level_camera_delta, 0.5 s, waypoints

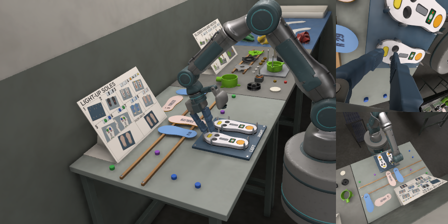R 111 726 1209, 31 93 -19, 81 -36 -47, 21. Base. Camera 1594, -5 46 89, 99 10 0

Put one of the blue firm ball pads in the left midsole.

R435474403505505507508 B500500500
